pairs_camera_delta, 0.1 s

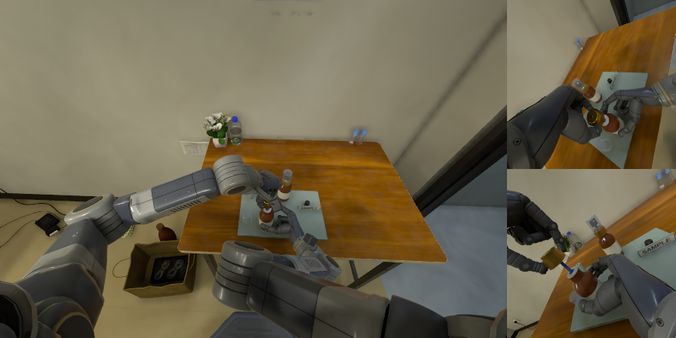R 49 167 691, -89 -10 44, 39 -68 62, 54, tips 15 12 124, 24 82 126, 6 81 125, -10 40 67, -21 39 60. L 43 99 617, 0 67 74, -68 54 -49, 17, tips 15 -24 124, 15 -67 125, 7 -45 63, -10 -43 56, -22 -42 51. Base. Camera 693, 0 -67 -74

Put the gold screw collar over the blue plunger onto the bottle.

R: position x=+0 y=+0 z=+0 rotation rx=+0.0 ry=+0.1 rz=-0.1 grip=-8 thumb thumb_x=+0 thumb_y=+4 thumb_z=+0 index index_x=+0 index_y=-5 index_z=+0 middle middle_x=+0 middle_y=-5 middle_z=+0 ring ring_x=+0 ring_y=+0 ring_z=+0 little little_x=+0 little_y=+0 little_z=+0 | L: position x=+1 y=+0 z=-1 rotation rx=-0.1 ry=-11.3 rz=-12.4 grip=-15 thumb thumb_x=+2 thumb_y=-22 thumb_z=-6 index index_x=+4 index_y=+22 index_z=-8 middle middle_x=+0 middle_y=+0 middle_z=+1 ring ring_x=-1 ring_y=+0 ring_z=+0 little little_x=+1 little_y=+1 little_z=+1 | base forward=+0 left=+0 turn_left=+0.0
